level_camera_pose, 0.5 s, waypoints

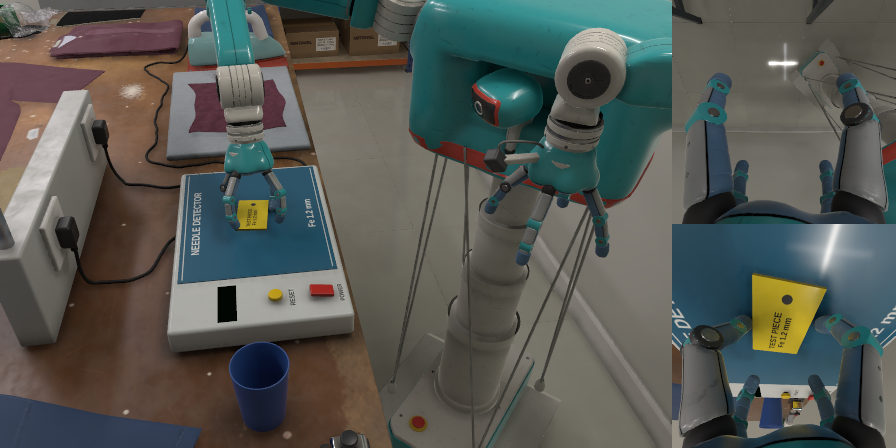R -130 596 803, 8 94 -32, 85 -24 -48, 87, tips 0 -50 123, 49 0 123, 0 50 123, -50 0 123. L 275 453 589, 0 100 0, -81 0 59, 126, tips 0 73 123, 73 0 123, 0 -73 123, -73 0 123. Camera 672, 1 61 79, 100 -2 0
R468649451508594468585476452087t500500500i500500500m500500500r500500500 L569613397500600500419500559126t500500500i500500500m500500500r500500500

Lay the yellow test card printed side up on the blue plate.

R469643449508595469586478454092t500495500i504500500m500501500r499500500
